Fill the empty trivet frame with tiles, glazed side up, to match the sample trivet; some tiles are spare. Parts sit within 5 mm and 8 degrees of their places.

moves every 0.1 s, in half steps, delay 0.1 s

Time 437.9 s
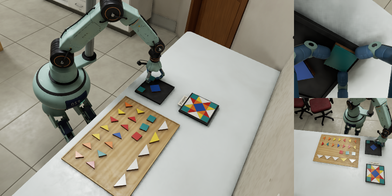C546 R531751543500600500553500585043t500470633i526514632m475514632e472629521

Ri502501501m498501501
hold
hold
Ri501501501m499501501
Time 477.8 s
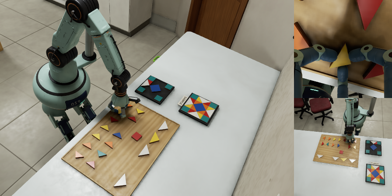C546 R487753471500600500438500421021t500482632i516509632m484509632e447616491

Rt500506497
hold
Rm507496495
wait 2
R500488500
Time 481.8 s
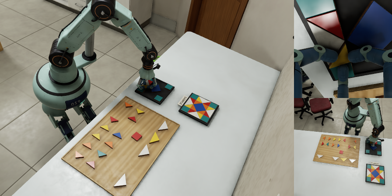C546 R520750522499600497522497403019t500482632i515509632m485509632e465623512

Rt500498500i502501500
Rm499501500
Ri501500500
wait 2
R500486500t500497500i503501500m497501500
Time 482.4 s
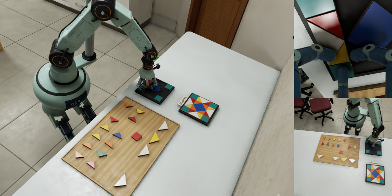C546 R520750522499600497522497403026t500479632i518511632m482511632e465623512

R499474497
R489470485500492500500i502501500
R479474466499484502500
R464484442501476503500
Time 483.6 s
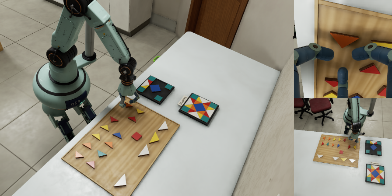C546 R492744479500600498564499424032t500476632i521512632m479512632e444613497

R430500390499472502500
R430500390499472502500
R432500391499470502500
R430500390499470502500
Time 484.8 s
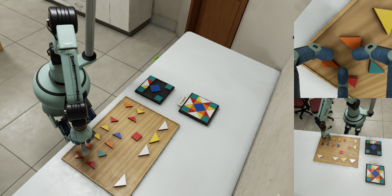C546 R448746410500600500598500480032t500476632i521512632m479512632e432621469

R474516460497482501500
R488510481497490501500
hold
R500500500500500500500
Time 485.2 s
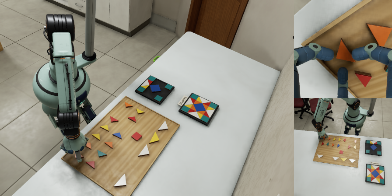C546 R443748403500600500600500491032t500476632i521512632m479512632e430625463

hold
hold
R503510499t500501500
R503520497t500503500i497499499m503499499
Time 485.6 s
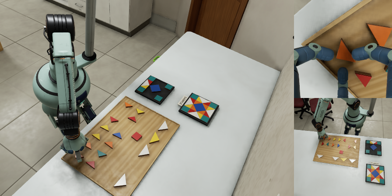C546 R443749403500600500600500491032t500476632i521512632m479512632e430625463

R503522499i498499500m502499500
R500518500i497498499m503499499
Rt500499501i500500501m499500501
R500502500t500501500i497498499m503498499
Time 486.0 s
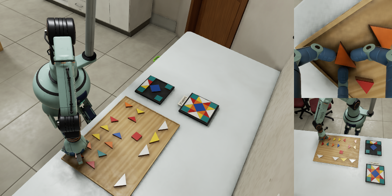C546 R444753402500600500600500491027t500479632i518510632m482511632e431627460

Rt500500501i500500501m500500501
hold
Rt500505500i496498501m503498501
Ri496498500m504498500
Rt500500499i499500499m501500499
Rt500501498i497498497m503498497
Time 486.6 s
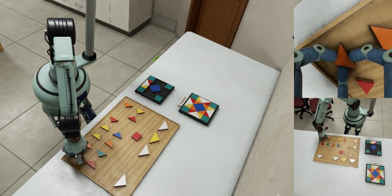C546 R444753402500600500600500491020t500482633i516509633m484509633e431628460

Rt500504497i493496495m506496496
Rt500506497i491495494m509495495
Ri492496495
hold
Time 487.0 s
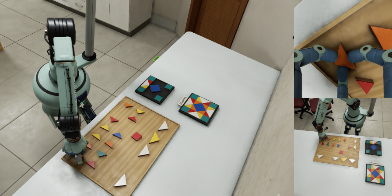C546 R444753402500600500600500491019t500482632i515508631m485508632e431628460

hold
R500488500
R501476503
R508472514500504500500
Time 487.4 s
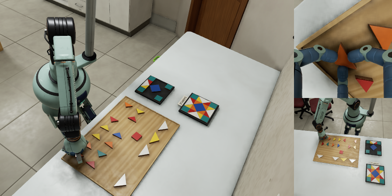C546 R444751402500600500600500491019t500482632i515508631m485508632e431627461

R520472527500508500500
R535474548500512500500
R549480568500516500500
R560488585500516500500
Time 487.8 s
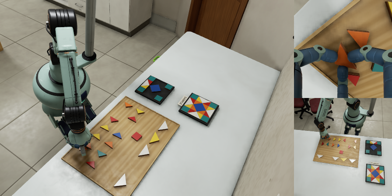C546 R449745411500600500599500484019t500482632i515508631m485508632e431622467

R568496598502516501500
R574500605502516501500
R576500606500516500500
R574500605501518498500
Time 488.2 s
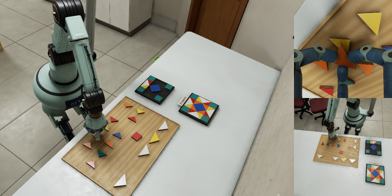C546 R462744429499600499596501473019t500482632i515508631m485508632e435617479

R573500607503518499500
R574502605503516499500
R574500605501516498500
R574500605501516498500t500506496i493496496
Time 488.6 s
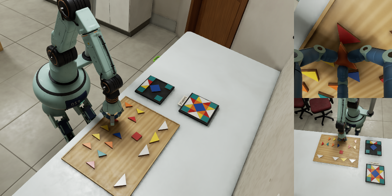C546 R480745454499600499592500460019t500482632i515508631m485508632e439614488

R576502606503516499500
R576502606503516499500
R574502605503516499500
R574500605503518499500
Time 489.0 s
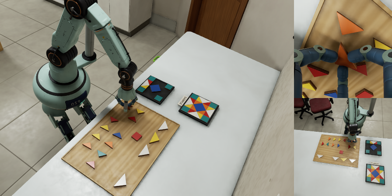C546 R496745477499600499586500449019t500482632i515508632m485508632e445614495

R574500605501518498500
R574502605501516498500
R572502602503516499500
R569502595503516499500
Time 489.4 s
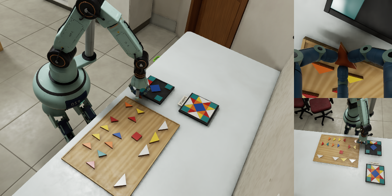C546 R512745500499600499579500438019t500482632i515508632m485508632e453617501

R559504582503516499500
R544510564501516498500
R534514547501514498500
R521514529503508499500
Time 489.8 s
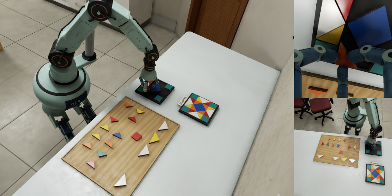C546 R523746516500600499570500429019t500482632i515508632m485508632e462622508

R511512515503504499500
R504508506
hold
hold
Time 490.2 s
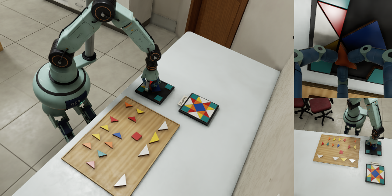C546 R525748520500600500568500427019t500482632i515508632m485508632e466624510

R499504497499502504500
R498508495500502506500i493497497m509497494
R500510496
R501510498499500502500
R499506502
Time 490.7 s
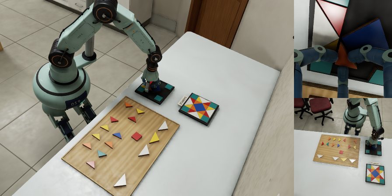C546 R525749519497600500568502426019t500483632i515509632m485509632e467625510

R500502504
hold
hold
hold
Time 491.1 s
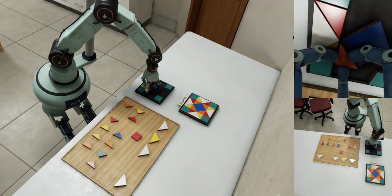C546 R525750519497600500568502426019t500483631i515509632m485509632e468626510

Rt500503498i496498498m504498497
Rt500501500i499500500m501500500
Rt500498500i502501500m498501500
Rt500497500i503502500m497502500
Rt500497500
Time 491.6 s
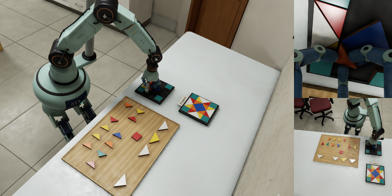C546 R525750519497600500568502426021t500482632i516509632m484509632e468626510

hold
hold
hold
R500488500t500497500i503501500m498501500
R499474497500498500500
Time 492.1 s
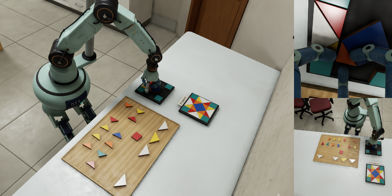C546 R525750519497600500568502426026t500479632i518511632m482511632e468626510

R494470487500480500500i502501500
R489476472502460501500
R485486454503446499500t500499501m499501501
R479494436503438499500
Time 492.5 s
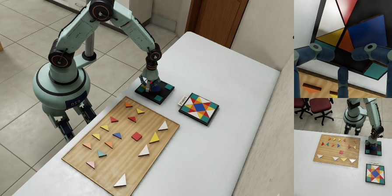C546 R523744515497600500581502441031t500477632i520512632m480512632e464623509

R473498424502434501500
R470500416502432501500
R471500414501432498500
R471500414501432498500
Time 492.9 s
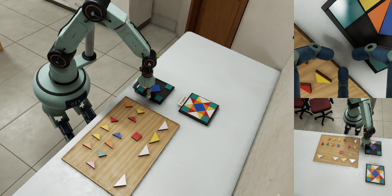C546 R518744498498600500599502488032t500476633i520512632m480512633e459620502

R470500416500432500500
R470500416500432500500
R471506414500434500500
R470510416500434500500
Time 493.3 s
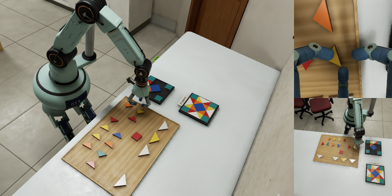C546 R511744480499600501593500538032t500476633i520512632m480512633e454619496

R473512425500432500500
R477514436498432499500
R485516456498444499500
R490514470500458500500
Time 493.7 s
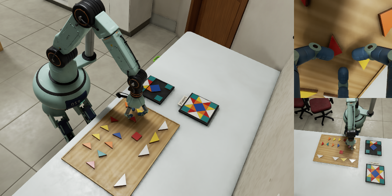C546 R506747464500600500564500577032t500476633i520512632m480512633e453621489

R495508485500476500500
R498504495
hold
hold
